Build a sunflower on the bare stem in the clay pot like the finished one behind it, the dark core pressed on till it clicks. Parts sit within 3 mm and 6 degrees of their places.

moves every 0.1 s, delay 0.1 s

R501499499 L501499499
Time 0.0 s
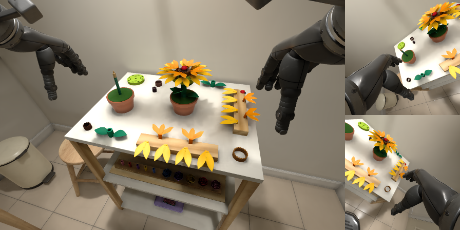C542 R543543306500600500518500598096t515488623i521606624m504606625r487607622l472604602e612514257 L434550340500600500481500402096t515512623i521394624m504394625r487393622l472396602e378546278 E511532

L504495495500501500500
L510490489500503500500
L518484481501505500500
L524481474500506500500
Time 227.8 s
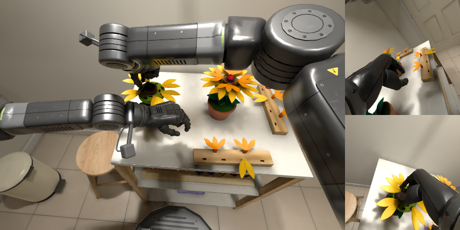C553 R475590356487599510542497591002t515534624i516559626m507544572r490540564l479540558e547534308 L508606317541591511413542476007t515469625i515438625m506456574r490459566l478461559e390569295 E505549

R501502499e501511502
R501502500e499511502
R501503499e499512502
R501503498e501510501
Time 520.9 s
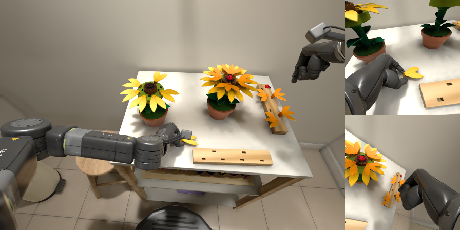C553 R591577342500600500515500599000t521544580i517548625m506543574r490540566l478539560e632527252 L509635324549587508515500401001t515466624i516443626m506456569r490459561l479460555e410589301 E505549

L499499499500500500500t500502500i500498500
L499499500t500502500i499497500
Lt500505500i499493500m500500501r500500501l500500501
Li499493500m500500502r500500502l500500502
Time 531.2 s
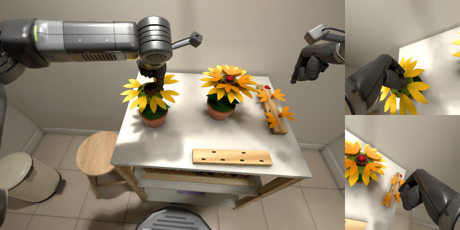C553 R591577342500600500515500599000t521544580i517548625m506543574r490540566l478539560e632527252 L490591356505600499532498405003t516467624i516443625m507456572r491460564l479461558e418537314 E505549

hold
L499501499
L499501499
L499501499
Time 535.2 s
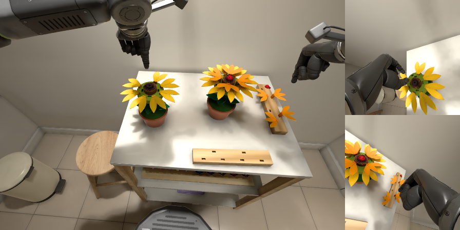C553 R591577342500600500515500599000t521544580i517548625m506543574r490540566l478539560e632527252 L479569356505600499532498405006t515468625i516439625m507456574r490460566l479461559e408527307 E505549

L488494499
hold
hold
hold
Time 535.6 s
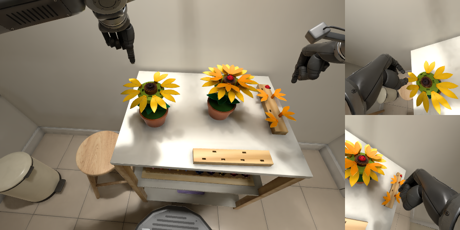C553 R591577342500600500515500599000t521544580i517548625m506543574r490540566l478539560e632527252 L471566356505600499532498405006t515468625i516439625m507456574r490460566l479461559e403526304 E505549

hold
hold
L499499499
L501498500501501499500
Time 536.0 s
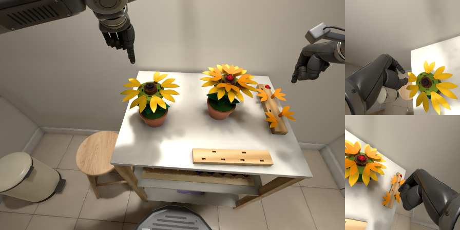C553 R591577342500600500515500599000t521544580i517548625m506543574r490540566l478539560e632527252 L471566356505600499532498405006t515468625i516439625m507456574r490460566l479461559e403526304 E505549

L504498503501502498500e500508503
L506498505502503496500e501514505
L508498507502503495500e501517506
L508497509503504494500e501519506
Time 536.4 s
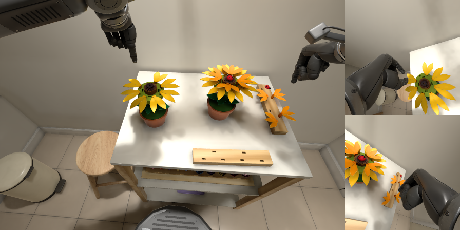C553 R591577342500600500515500599000t521544580i517548625m506543574r490540566l478539560e632527252 L473565357507600500529498404006t515468625i516439625m507456574r490460566l479461559e403529305 E505549

L509495511503504493500e502522506
L508496512504504493500e502528507
L505496514504503492500e504530507
L501497517504502491500e502534505
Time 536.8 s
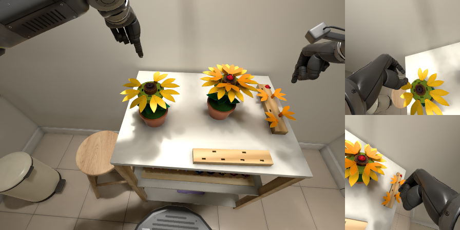C553 R591577342500600500515500599000t521544580i517548625m506543574r490540566l478539560e632527252 L477564362516599504524500403006t515468625i516439625m507456574r490460566l479461559e404538307 E505549

L496498520505500490500e501538503
L490500522505499490500e501541501
L483503524504497489500e501543498
L474507524504495490500e500544495
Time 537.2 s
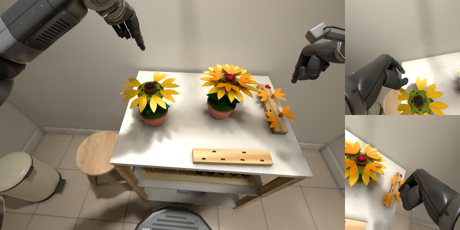C553 R591577342500600500515500599000t521544580i517548625m506543574r490540566l478539560e632527252 L477563370529595509523502403006t515468625i516439625m507456574r490460566l479461559e405553309 E505549

L465513525503492491500e500546492
L456519524502490492500e499546488
L448525522501489493500e499546484
L440532518500487494500e498545481
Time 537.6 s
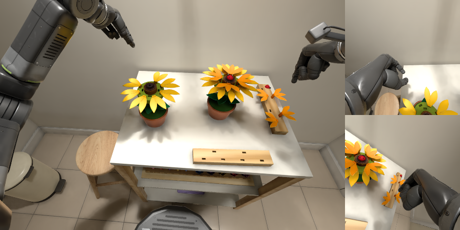C553 R591577342500600500515500599000t521544580i517548625m506543574r490540566l478539560e632527252 L465568381540590516533502406006t515468625i516439625m507456574r490460566l479461559e405571306 E505549

L434538513499485495500e498543478
L429544507498484497500e498541476
L426548500496484499500e498538474
L426552493495484501500e498534473
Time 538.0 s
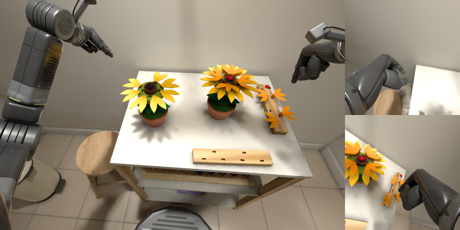C553 R591577342500600500515500599000t521544580i517548625m506543574r490540566l478539560e632527252 L439583387543588522550498414006t515468625i516439625m507456574r490460566l479461559e404588297 E505549

L427551486494484501500e498530472
L429551479493484502500e497527471
L433549474493486503500e497523472
L439545471493487504500e498520474
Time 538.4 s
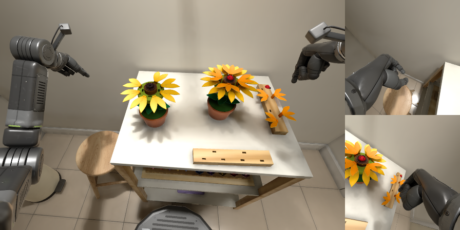C553 R591577342500600500515500599000t521544580i517548625m506543574r490540566l478539560e632527252 L409605383537590524568491427006t515468625i516439625m507456574r490460566l479461559e403601286 E505549

L446539470493488503500e498517476
L454534470493490503500e498514479
L462527473494492503500e499510483
L471521477495494503500e499507486
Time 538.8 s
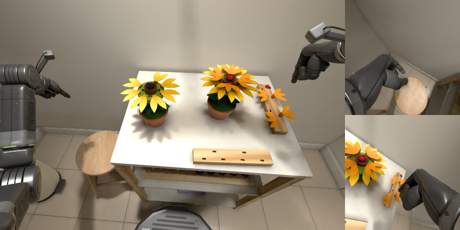C553 R591577342500600500515500599000t521544580i517548625m506543574r490540566l478539560e632527252 L386622371530593520580487441006t515468625i516439625m507456574r490460566l479461559e402608276 E505549

L479514483496495502500e499505490
L488508490e499503494
L495503495
hold
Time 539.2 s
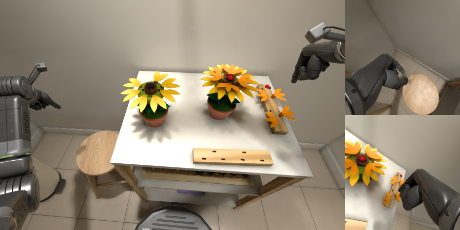C553 R591577342500600500515500599000t521544580i517548625m506543574r490540566l478539560e632527252 L376629364526595517584486447006t515468625i516439625m507456574r490460566l479461559e402611271 E505549

hold
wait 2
L501498500
L502498501
hold
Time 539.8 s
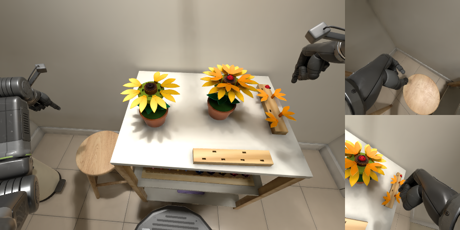C553 R591577342500600500515500599000t521544580i517548625m506543574r490540566l478539560e632527252 L376630363526595517584487447006t515468625i516439625m507456574r490460566l479461559e401611271 E505549

hold
hold
L504511484499500498500
L508524468499500496500
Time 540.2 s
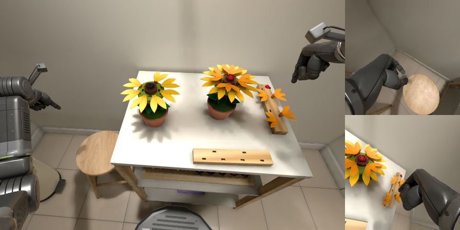C553 R591577342500600500515500599000t521544580i517548625m506543574r490540566l478539560e632527252 L376629364526595517584487447006t515468625i516439625m507456574r490460566l479461559e402611271 E505549

L510532457498500495500
L511533456498500495500
L512535457498500495500
L513536458498501494500
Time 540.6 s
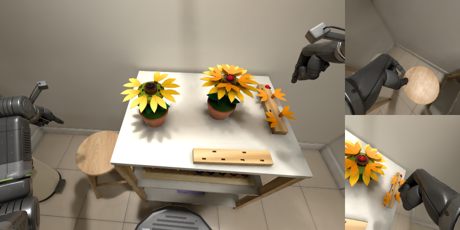C553 R591577342500600500515500599000t521544580i517548625m506543574r490540566l478539560e632527252 L380641349531594515583481448006t515468625i516439625m507456574r490460566l479461559e404618257 E505549

L512536459498501494500
L513536459498501494500
L514537460498500495500
L515538461498500495500
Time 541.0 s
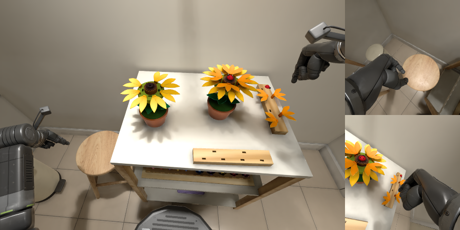C553 R591577342500600500515500599000t521544580i517548625m506543574r490540566l478539560e632527252 L385656332539591512580473447006t515468625i516439625m507456574r490460566l479461559e410624240 E505549

L516539462497500495500
L516540463497500494500
L516541464498500494500
L517541465498500495500
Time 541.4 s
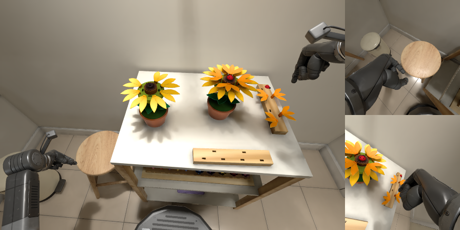C553 R591577342500600500515500599000t521544580i517548625m506543574r490540566l478539560e632527252 L392671316546589509578465448006t515468625i516439625m507456574r490460566l479461559e417626226 E505549

L518541466498501495500
L518542467497501495500e507495476
L519542469498500495500e500493477
L519543470498500495500e501494481
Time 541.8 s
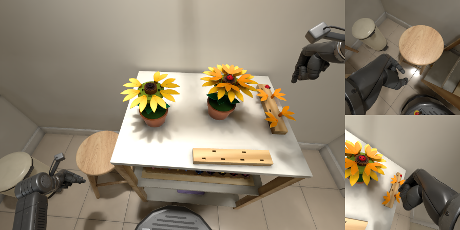C553 R591577342500600500515500599000t521544580i517548625m506543574r490540566l478539560e632527252 L399688302552585506575458449006t515468625i516439625m507456574r490460566l479461559e423626215 E505549

L520544471498500494500e498494485
L521544472497500494500e500496491
L521544473497499495500e505500496
L522545475498500495500e503501500
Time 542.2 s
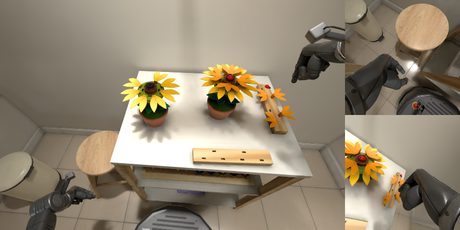C553 R591576342500600500515500599000t521544580i517548625m506543574r490540566l478539560e632527253 L407706290559581503571451450006t515468625i516439625m507456574r490460566l479461559e423623209 E505549

L522545477498500495500e498501505
L521545478498500496500e500503510
L520540481497500496500
L518533485498500496500
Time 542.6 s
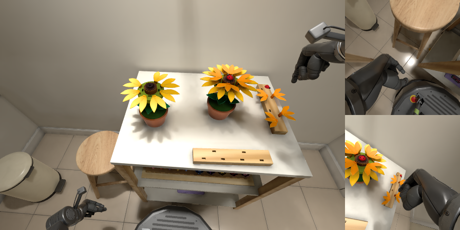C553 R591577342500600500515500599000t521544580i517548625m506543574r490540566l478539560e632527253 L417724280564577501568444452006t515468625i516439625m507456574r490460566l479461559e423624211 E505549

L510519493
L504508497
hold
hold
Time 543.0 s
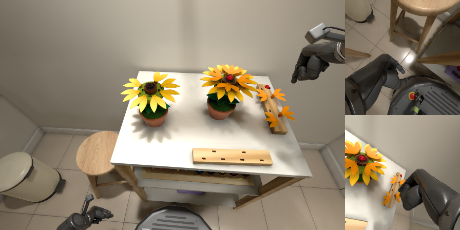C553 R591577342500600500515500599000t521544580i517548625m506543574r490540566l478539560e632527252 L422734276567574500566441453006t515468625i516439625m507456574r490460566l479461559e425626215 E505549

hold
hold
L499500501
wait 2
L499500501
hold
L500500501
E507500
E526500
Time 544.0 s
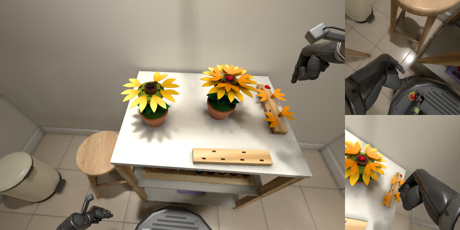C553 R591577342500600500515500599000t521544580i517548625m506543574r490540566l478539560e632527252 L421734276567574500566441453006t515468625i516439625m507456574r490460566l479461559e425626215 E505549

E555499
E587499
E617499
E640499
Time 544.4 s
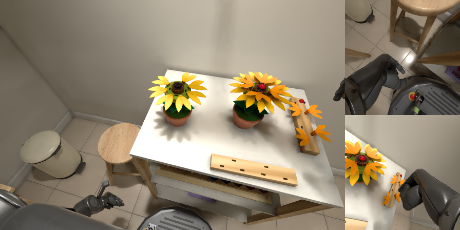C552 R615577317500600500539500592000t521544580i517548625m506543574r490540566l478539560e633527221 L435734294565574484552441439006t515468625i516439625m507456574r490460566l479461559e423626234 E519549

E655499
E660499
E654499
E639499
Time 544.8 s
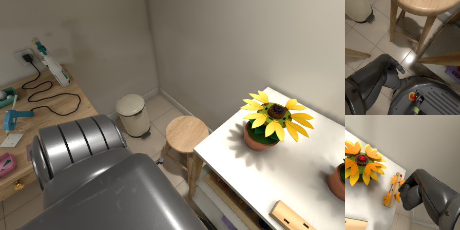C551 R644577231500600500586500550000t521544580i517548625m506543574r490540566l478539560e600528143 L486734321542574448505441419006t515468625i516439625m507456574r490460566l479461559e441627280 E556549

E615499
E583499
E549500
hold
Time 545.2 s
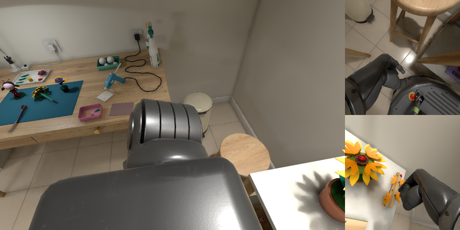C549 R628578166500600500600500505000t521544580i517548625m506543574r490540566l478539560e548528107 L529735318513574435467441426006t515468625i516439625m507456574r490460566l479461559e470627303 E583549

hold
hold
hold
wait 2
B499500499
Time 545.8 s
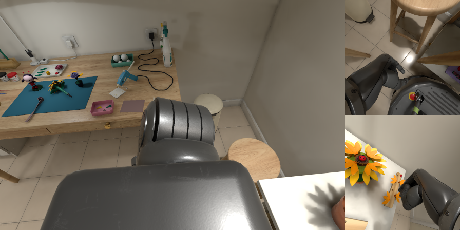C549 R624578159500600500600500500000t521544580i517548625m506543574r490540566l478539560e542528105 L534735317510574434463441428006t515468625i516439625m507456574r490460566l479461559e474627304 E586549

B496504492
B491509480
B484516466
B478522454
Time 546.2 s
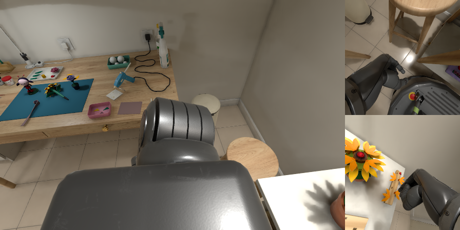C549 R624578160500600500600500500000t521544580i517548625m506543574r490540566l478539560e543529106 L533735317510575434464441428006t515468625i516439625m507456574r490460566l479461559e473627304 E586549

B473528442
B469532434
B466536428
B466537425
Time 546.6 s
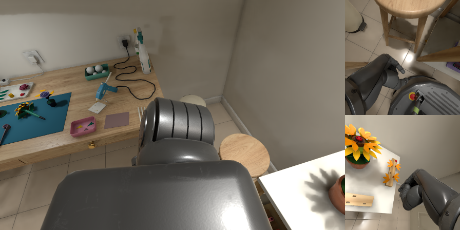C549 R624578160500600500600500500000t521544580i517548625m506543574r490540566l478539560e548528105 L533735317510575434464441428006t515468625i516439625m507456574r490460566l479461559e474627303 E586549

B466537424
B466537424
B467535429
B470532435
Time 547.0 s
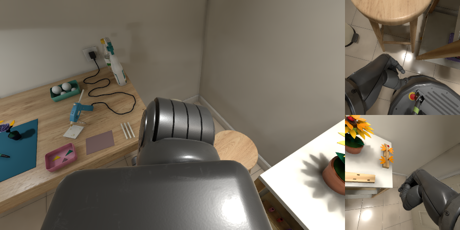C549 R625578159501600500600499500000t521544580i517548625m506543574r490540566l478539560e548528105 L534735317510574434463441428006t515468625i516439625m507456574r490460566l479461559e474627302 E586549

B474526444
B480521456
B485515468
B491509482
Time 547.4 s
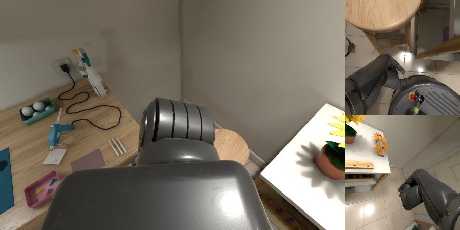C549 R625578159501600500600499500000t521544580i517548625m506543574r490540566l478539560e546528104 L535735316510574434463441428006t515468625i516439625m507456574r490460566l479461559e475627303 E586549

hold
hold
hold
hold
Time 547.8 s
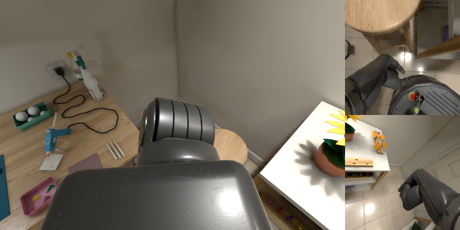C549 R625578159500600500600500500000t521544580i517548625m506543574r490540566l478539560e542528105 L534735317510574434464441428006t515468625i516439625m507456574r490460566l479461559e474627304 E586549

hold
hold
hold
hold
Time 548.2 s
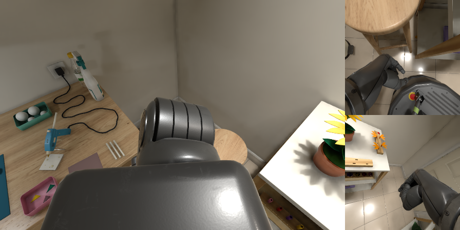C549 R624578159501600500600499500000t521544580i517548625m506543574r490540566l478539560e542529105 L534735317510574434463441428006t515468625i516439625m507456574r490460566l479461559e474627304 E586549

hold
R501502501e501506499 L500502500
R501506501e503516498 L500506500e500505500
R501512500e504526497 L499511500e500510500
R502516500e505531497 L500515501e500515500
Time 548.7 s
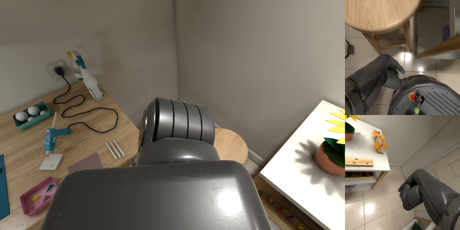C549 R624578159500600500600500500000t521544580i517548625m506543574r490540566l478539560e542530104 L533735316510574434463441428006t515468625i516439625m507456574r490460566l479461559e474627304 E586549

R502521500e506536497 L499519501e500519500
R501525501500500501500e506538497 L500524500500500501500e502522501
R501529501e506540497 L499528500e505523501
R502527501e505537497 L499527500e505523501
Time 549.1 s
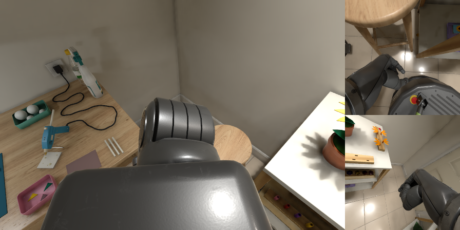C549 R620579159500600500600500500000t521544580i517548625m506543574r490540566l478539560e540535103 L528736316510575434464441428006t515468625i516439625m507456574r490460566l479461559e470625304 E586549

R502524501e505534498 L499523500e502521501
R501521501e505531498 L500521500e501520501
R501521500e504530498 L500520501e500520500
R501522500e504530498 L500521501e501521500
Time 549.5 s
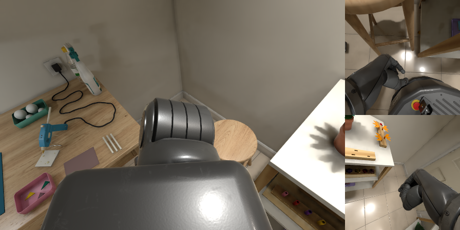C549 R615580159500600500600500500000t521544580i517548625m506543574r490540566l478539560e537540102 L522736316509575434464441428006t515468625i516439625m507456574r490460566l479461559e466625304 E586549

R501522501e505530498 L500521500e500521500
R501522501500500501500e506531498 L500522500e501521501
R501521501e506531498 L499521500e500521501
R500521501e505530498 L500520500e500521500
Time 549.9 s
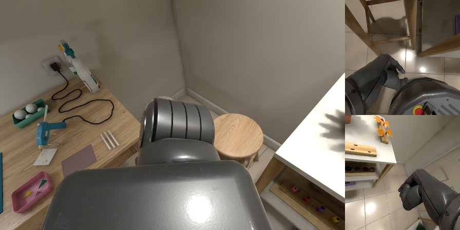C549 R609579158499600500600501500000t521544580i517548625m506543574r490540566l478539560e533542100 L516735315509575434464441428006t515468625i516439625m507456574r490460566l479461559e460623304 E586549

R500522501e505531498 L499521500500500501500e501521500
R501521501e505531498 L499522500e501521501
R501522500e506531498 L500522500e501521501
R501521500e506531498 L500521500e500521501
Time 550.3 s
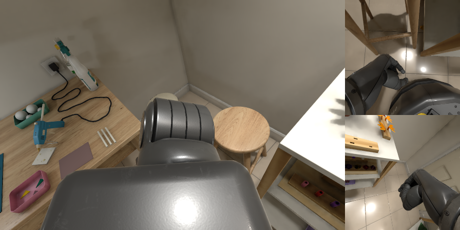C548 R602577158499600500600501500000t521544580i517548625m506543574r490540566l478539560e528544099 L508733315509575434465441428006t515468625i516439625m507456574r490460566l479461559e453621303 E586549

R500522500e506531499 L500521500e500521501
R500521501e507532499 L499522500e500521501
R500520501e507532499 L500521500e500521501
R500521501e507532499 L501522501e501522501
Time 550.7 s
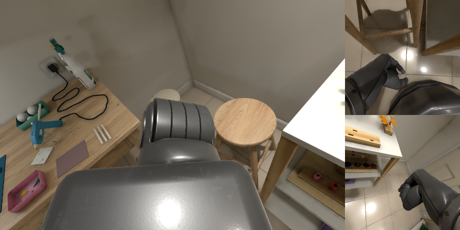C547 R594575158499600500600501500000t521544580i517548625m506543574r490540566l478539560e522545098 L499730314509575434465440428006t515468625i516439625m507456574r490460566l479461559e445618303 E586549

R499522500e507533499 L500522501e501522501
R500520500e507533499 L501521501e500521501
R499520500e508533499 L501521500e500521502
R499520501e509534499 L502521500500500499500e500521502
